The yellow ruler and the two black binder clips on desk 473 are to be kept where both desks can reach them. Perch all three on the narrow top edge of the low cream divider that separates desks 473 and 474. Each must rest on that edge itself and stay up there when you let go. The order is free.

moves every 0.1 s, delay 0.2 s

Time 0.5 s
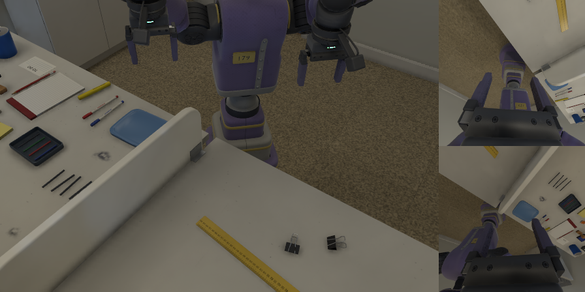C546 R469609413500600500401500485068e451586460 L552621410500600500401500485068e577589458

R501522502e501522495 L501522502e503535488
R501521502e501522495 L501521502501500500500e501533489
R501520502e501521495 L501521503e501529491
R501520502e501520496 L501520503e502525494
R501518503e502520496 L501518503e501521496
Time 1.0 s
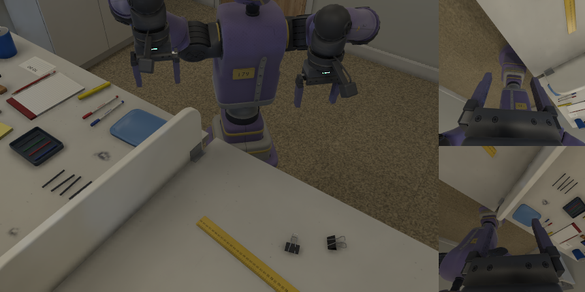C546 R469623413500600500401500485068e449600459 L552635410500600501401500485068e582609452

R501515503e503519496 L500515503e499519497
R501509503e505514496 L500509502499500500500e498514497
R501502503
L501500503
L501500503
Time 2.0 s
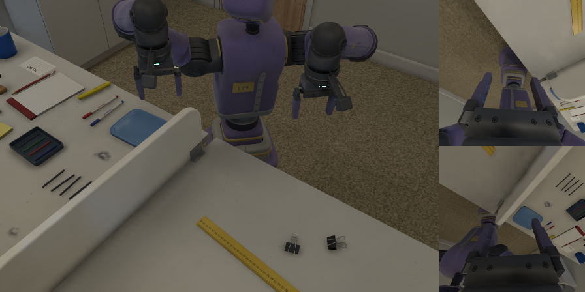C546 R469630414500600500401500485068e449610459 L553642411501600500401501486068e583620451

L509515483496513493491e494501498
L510516480495514492500
L511517479495514491494
L511518479495514491500
L510517480495514491494
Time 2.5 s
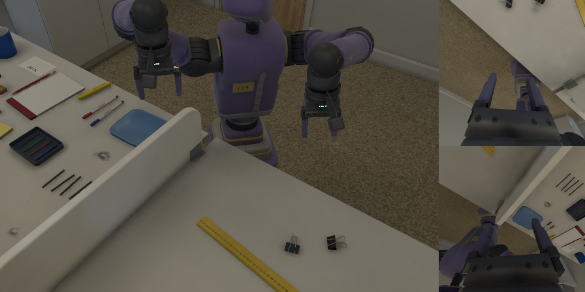C546 R469630414500600500401500485068e449610459 L557650401513599492401513508047e581620450

L510517480495515491500
L510517479494515492493
L510517479494514492500
L510516479495514491494
L509516480495515491500
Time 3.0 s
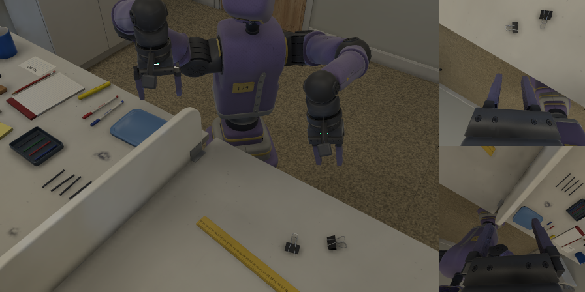C546 R469630414500600500401500485068e449610459 L561659390524595480409529530033e580625446

L509517480495515491494
L510517479495514492500
L510517479495514492493
L509516479495515491500e494510495
L508516479495515491495e495513496
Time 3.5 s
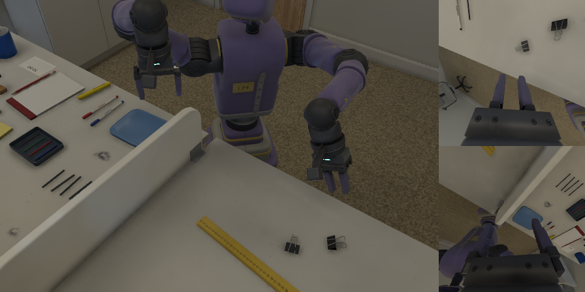C546 R469630414500600500401500485068e449610459 L567669376532587463428548551015e579631444

L508516480495515492500e496516494
L509516479494514492497
L509518479494514492500
L508522480495514492500
L505526482495513493500
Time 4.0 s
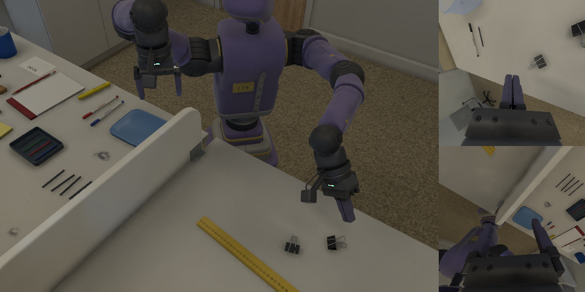C546 R469630414500600500401500485068e449610459 L571679363533578446454563563001e578638441

L503528485495511495500
L502525489496507498500
L501519494497504499500
L501510500498502500500
hold
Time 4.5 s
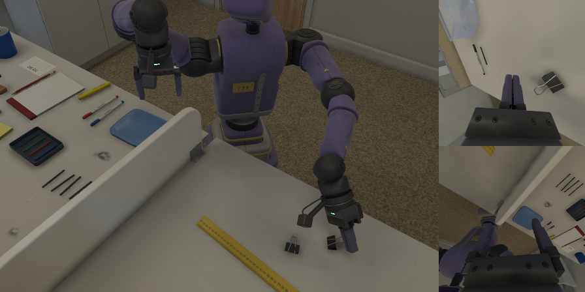C546 R469630414500600500401500485068e449610459 L573691354529571436472570565001e574649439

hold
hold
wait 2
L501509503
L500517504
L497517509
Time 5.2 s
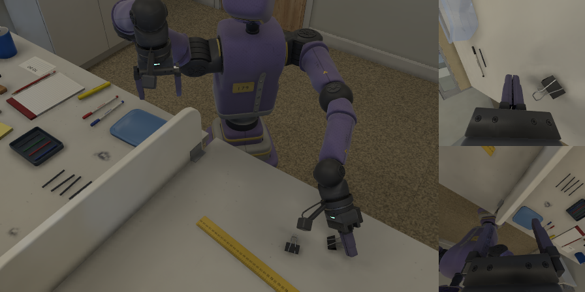C546 R469630414500600500401500485068e449610459 L573694353527570434473571565001e574651439

L495512515
L492506521e515491503
L489502526
L488500528
L487499527
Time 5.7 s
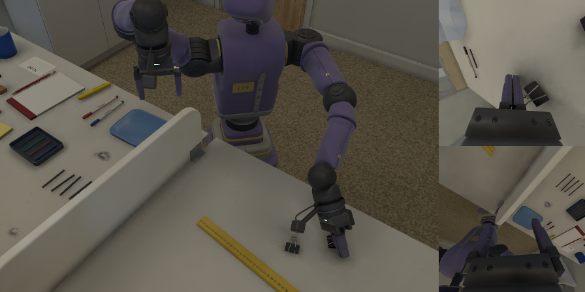C546 R469630414500600500401500485068e449610459 L571702357527570434473572564001e578652440

L488499526
L488499526
L487499526
L487499526
L488499525e499495500
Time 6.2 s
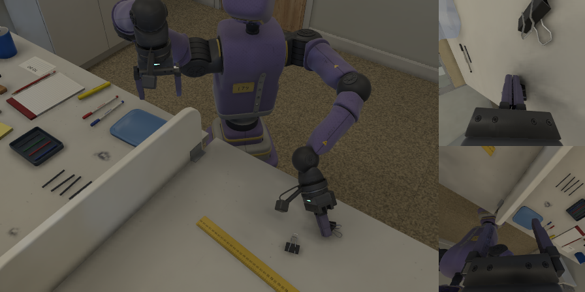C546 R469630414500600500401500485068e449610459 L564702371527570434473572564001e585646442

L488499525
L487500526
L488498525
L490492520
L493485515
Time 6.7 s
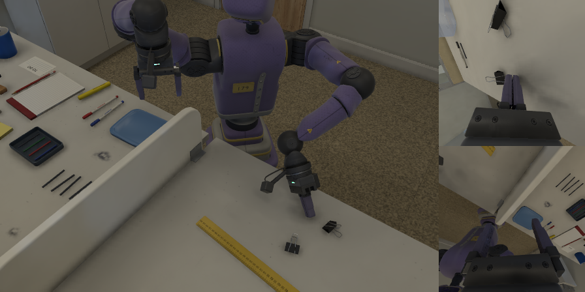C546 R469630414500600500401500485068e449610459 L557702385527570434473572564001e586643443

L496481508
L499481503
L501489501
L501496501
hold
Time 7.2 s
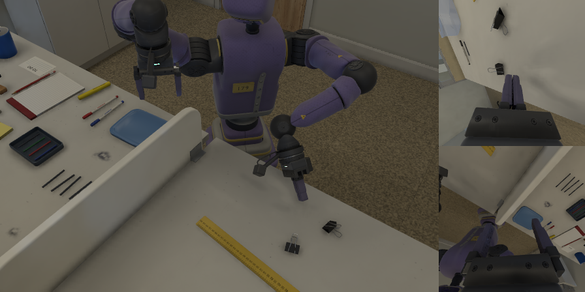C546 R469630414500600500401500485068e449610459 L553694391527570434473572564001e587639444

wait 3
L501499502
hold
L501499502
hold
hold
L505492504502498503500
L510484506505495506500e509490507
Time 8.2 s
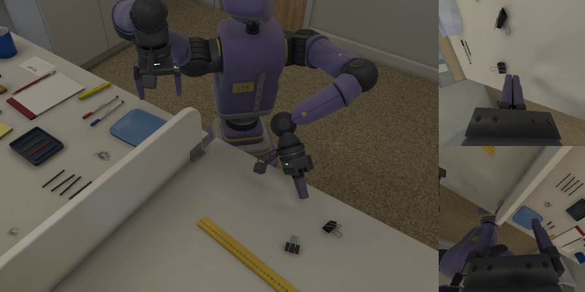C546 R469630414500600500401500485068e449610459 L553693391527570434473572565001e587638444

L516478508506492509500e514488511
L520476509507491511509e519488515
L525479510506490513500
L529482511505489514518
L532486512504489514500
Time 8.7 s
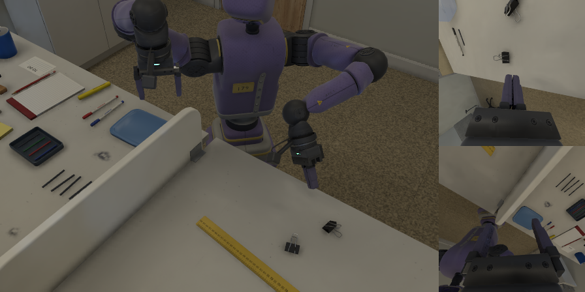C546 R469630414500600500401500485068e449610459 L559685394524579443458561567001e594633450

L533488511503488514510
L533489511502488515500
L533489511502489514509
L533489512502488514500
L532489512503488515510
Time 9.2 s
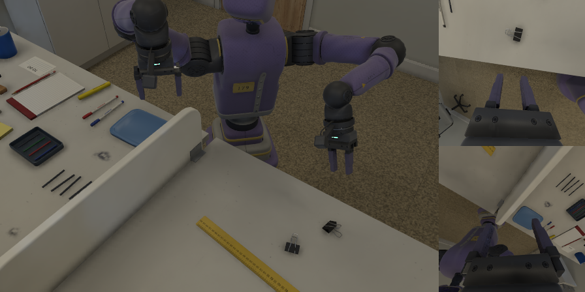C546 R469630414500600500401500485068e449610459 L576677400512587453430541558029e609634463

L532489511503489514500
L532489510502489514509
L531490510502489514500
L528490510503490513504
L522492508502492510500
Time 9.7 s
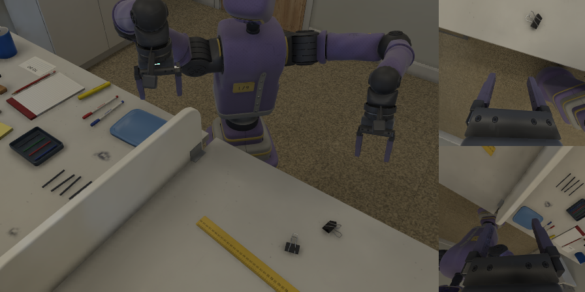C546 R469630414500600500401500485068e449610459 L594671405496591458411516542057e618638476

L514494506501494506500
L507497503
hold
L499500501500500500500
hold
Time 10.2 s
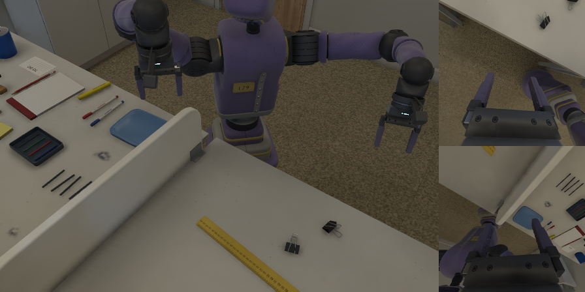C546 R469630414500600500401500485068e449610459 L605668408487591460405500530061e620640481

hold
R502501501500501499500
R508503500500502495500
R518505498500504490500
R528507497501507485500e502502495
R538508498503511479500e502502495
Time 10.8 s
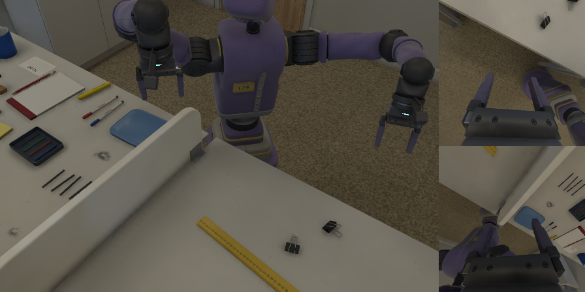C546 R471631413503600500401503487068e449610459 L605668408487591460405499530061e620640481

R547505499507515473500e501504494 Le498496498
R555501501513520468500e500505492
R559494502520525465500e500506491
R560485502528530462500e499508491
R557477498538534460500e498509491
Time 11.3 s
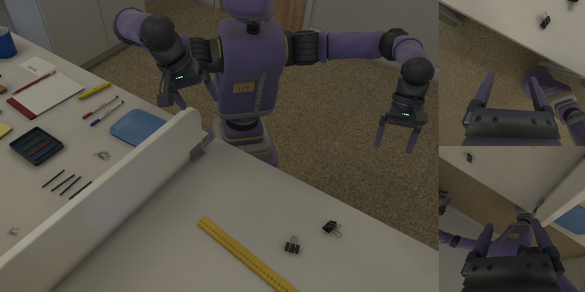C546 R494634412544589505411543513068e449612457 L605668408487591460405499530061e620639482

R549470492549537460500e498509491
R538467482559538460500e498510491
R525471470568538461500e498511491
R512482458575536463500e498511491
R500499451580535465500e498511491
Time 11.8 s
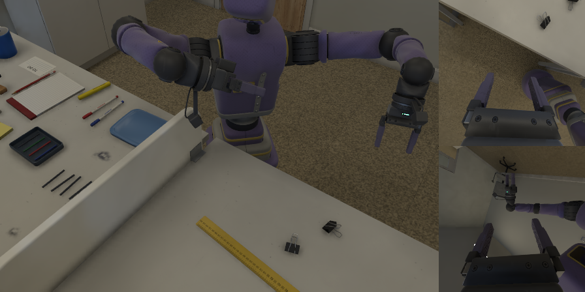C546 R521623409592538507475546585068e448616454 L605668408487591460405500530061e620639482

R489519449583534467500e498511492
R483539454583533469500e498510493
R480556465581532471500e499509493
R479568479577530474500
R480573494571529478500
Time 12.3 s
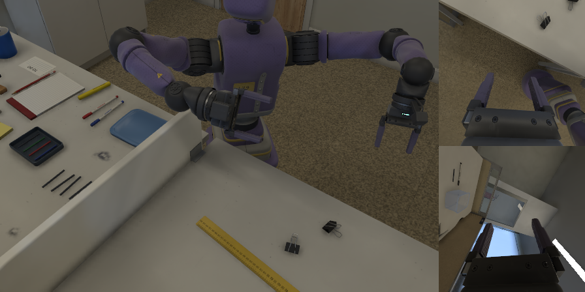C546 R522626382587500451519408534068e446621450 L605668408487591460405499530061e620639482

R483570509564527484500e500507495
R487563520556524488500
R491552526547521491500
R493540526537517494500
R495528522527512497500
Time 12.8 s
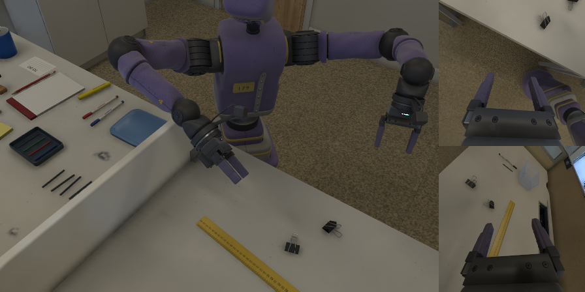C546 R513660379565544438474436427068e444625449 L605668408487591460405499530061e620639482

R497517515517507499500
R499508508508503499500
hold
hold
hold
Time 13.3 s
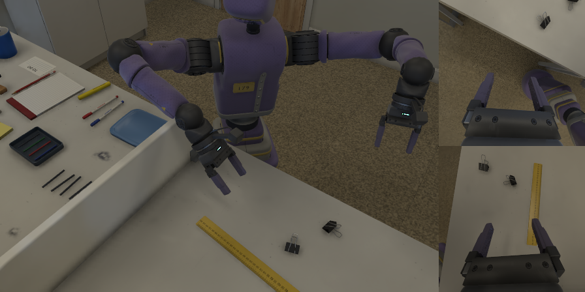C546 R510677389556569454450485415068e444626448 L605668408487591460405499530061e620639482

hold
R499499502
R499498503
hold
hold
R499500501500500501500
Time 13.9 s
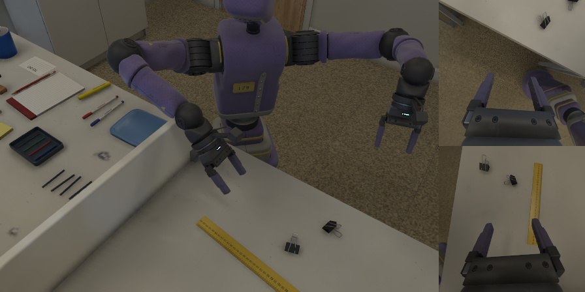C546 R510676390556569454450485415068e444626448 L605668408487591460405499530061e620639482

R498504497503501502500
R497508491506503504495e508507488
R495512485508506506500e513509483
R493516482510507508492e517511480
R492517480511507509500e520514478
